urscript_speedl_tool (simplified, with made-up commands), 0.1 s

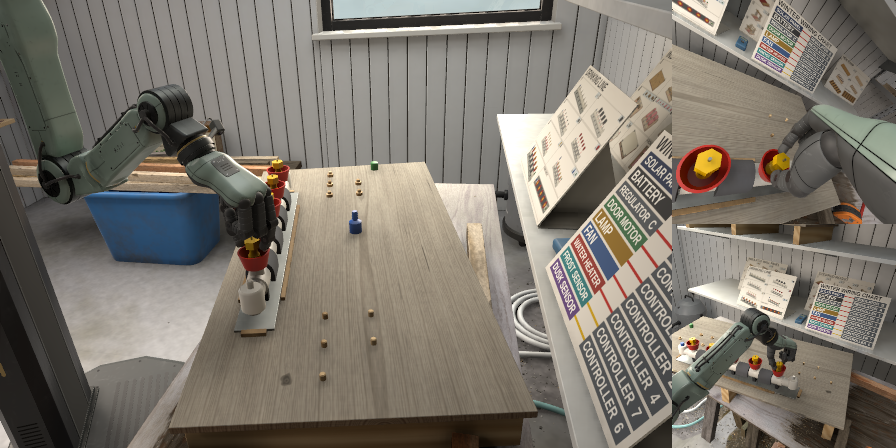R -175 413 796, 1 100 0, 86 -1 -51, 16, tips 18 32 149, 24 79 150, 8 54 83, -14 50 75. Base. Camera 1264, -3 44 90, 100 7 0

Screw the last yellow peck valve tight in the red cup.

speedl(in_tool([0.000, 0.000, 0.000, 0.00, 0.00, 0.00]), a=5)
rq_move(245)
set_thumb([-0.037, 0.033, 0.001])
set_index([0.032, -0.029, 0.001])
set_middle([0.000, 0.000, 0.000])
set_ring([0.000, 0.000, 0.000])
set_base([0.000, 0.000, 0.00])
